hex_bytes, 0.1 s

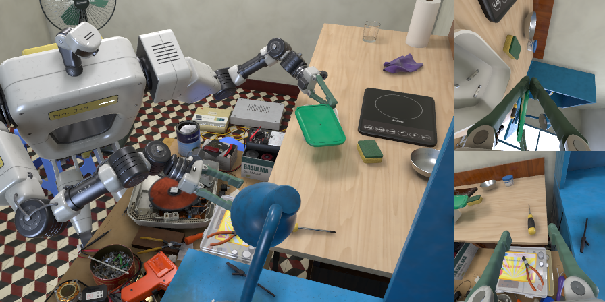R 21 862 884, 88 46 -10, -11 1 -99, 85. L 376 851 1339, 49 24 -84, 13 -97 -20, 1. Camera 988, 0 62 78, 100 0 0

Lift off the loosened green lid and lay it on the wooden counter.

80080280080080080050D7B781B8238198347F0FF3
